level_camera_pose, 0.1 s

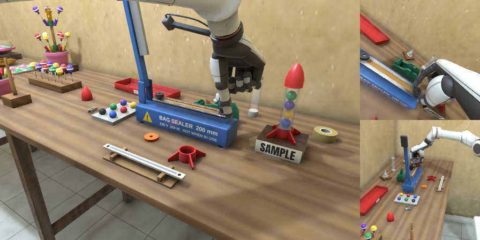R 119 239 602, 0 100 0, 53 0 85, 6, tips 4 46 177, 38 83 178, 9 63 100, -14 57 90, -30 58 80. Base. Camera 344, 0 42 91, 100 0 0
R530560401500600500553500585006t500500500i500500500m500500500r500500500l500500500 B500500500

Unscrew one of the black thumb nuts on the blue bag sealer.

R530560401500600500553500585016t516493500i486507500l500500499
